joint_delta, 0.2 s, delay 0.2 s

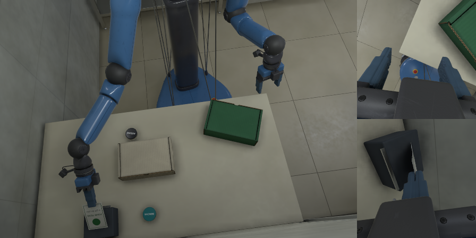R joints 39 32 59 35 -47 -135, 678 -584 149, 80 -12 -59, 59 -8 81, 0. L joints 6 -12 129 0 -102 0, 395 250 132, 26 3 -97, 11 -99 0, 80. Torso joints 737. Base. Camera 872 -225 1159, -39 5 -92, 27 96 -7

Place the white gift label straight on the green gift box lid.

R459380745412449619501 L502499500501501499500 B500500500
